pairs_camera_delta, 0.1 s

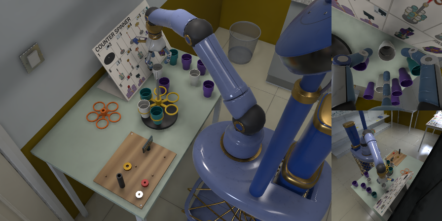R -43 -237 1495, 2 61 79, 58 -65 48, 70, tips 0 -43 146, 37 22 146, -37 21 146. Base. Camera 1156, -2 -61 -79

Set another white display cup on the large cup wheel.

position x=-2 y=+8 z=+7 grip=+1 thumb thumb_x=+0 thumb_y=+0 thumb_z=+0 index index_x=+0 index_y=+1 index_z=+0 middle middle_x=+0 middle_y=+0 middle_z=+0 | base forward=+0 left=+0 turn_left=+0.0
